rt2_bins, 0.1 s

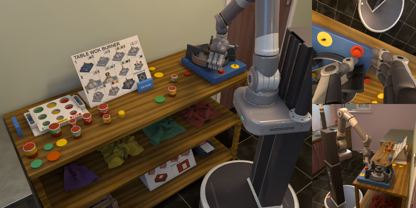R 147 -405 115, 0 1 -100, 66 75 0, 34, tips 0 -29 176, 30 28 178, 0 28 178, -30 28 178. Base. Camera 619 1108 1010, -5 -80 -60, -100 9 -4

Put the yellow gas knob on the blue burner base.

0 142 139 127 128 127 127 173 128 128 128 128 128 128 128 128 128 128 128 128 128 128 128
